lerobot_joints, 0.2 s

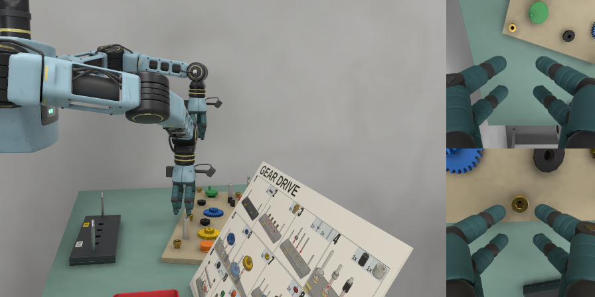R joints 85 -12 -113 59 -83 68 -1, 452 107 54, 0 0 -100, -31 -95 0, 29, tips 19 -23 131, 19 22 131, -19 22 131, -19 -22 131. L joints 116 55 -121 81 -74 83 -69, 531 362 234, -1 0 -100, 0 -100 0, 29, tips 19 23 131, 19 -22 131, -19 -22 131, -19 23 131. Torso joints 733. Base. Camera 289 -952 424, 25 95 -17, 97 -25 3
{"right_j1.pos": 84.6, "right_j2.pos": -12.2, "right_j3.pos": -113.5, "right_j4.pos": 59.0, "right_j5.pos": -83.0, "right_j6.pos": 68.2, "right_j7.pos": -0.8, "right_grip.pos": 26, "right_thumb_x.pos": 18.6, "right_thumb_y.pos": -22.6, "right_thumb_z.pos": 130.6, "right_index_x.pos": 18.6, "right_index_y.pos": 22.3, "right_index_z.pos": 131.3, "right_middle_x.pos": -18.6, "right_middle_y.pos": 22.3, "right_middle_z.pos": 131.3, "right_ring_x.pos": -18.6, "right_ring_y.pos": -22.5, "right_ring_z.pos": 131.3, "left_j1.pos": 115.9, "left_j2.pos": 54.6, "left_j3.pos": -121.4, "left_j4.pos": 81.0, "left_j5.pos": -73.8, "left_j6.pos": 83.1, "left_j7.pos": -68.5, "left_grip.pos": 26, "left_thumb_x.pos": 18.6, "left_thumb_y.pos": 22.8, "left_thumb_z.pos": 130.6, "left_index_x.pos": 18.6, "left_index_y.pos": -22.2, "left_index_z.pos": 130.7, "left_middle_x.pos": -18.6, "left_middle_y.pos": -22.2, "left_middle_z.pos": 130.7, "left_ring_x.pos": -18.6, "left_ring_y.pos": 22.7, "left_ring_z.pos": 130.9, "t1.pos": 733.4, "forward.pos": 0.0, "left.pos": 0.0, "turn_left.pos": 0.0}

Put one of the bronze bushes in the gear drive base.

{"right_j1.pos": 84.5, "right_j2.pos": -12.2, "right_j3.pos": -113.5, "right_j4.pos": 59.0, "right_j5.pos": -83.0, "right_j6.pos": 68.2, "right_j7.pos": -0.8, "right_grip.pos": 26, "right_thumb_x.pos": 18.6, "right_thumb_y.pos": -22.7, "right_thumb_z.pos": 130.6, "right_index_x.pos": 18.6, "right_index_y.pos": 22.7, "right_index_z.pos": 131.0, "right_middle_x.pos": -18.6, "right_middle_y.pos": 22.7, "right_middle_z.pos": 131.0, "right_ring_x.pos": -18.6, "right_ring_y.pos": -22.8, "right_ring_z.pos": 131.0, "left_j1.pos": 112.6, "left_j2.pos": 55.3, "left_j3.pos": -122.1, "left_j4.pos": 80.8, "left_j5.pos": -75.2, "left_j6.pos": 79.4, "left_j7.pos": -69.4, "left_grip.pos": 26, "left_thumb_x.pos": 18.6, "left_thumb_y.pos": 23.1, "left_thumb_z.pos": 130.6, "left_index_x.pos": 18.6, "left_index_y.pos": -22.3, "left_index_z.pos": 130.6, "left_middle_x.pos": -18.6, "left_middle_y.pos": -22.3, "left_middle_z.pos": 130.6, "left_ring_x.pos": -18.6, "left_ring_y.pos": 22.8, "left_ring_z.pos": 131.2, "t1.pos": 733.4, "forward.pos": 0.0, "left.pos": 0.0, "turn_left.pos": 0.0}
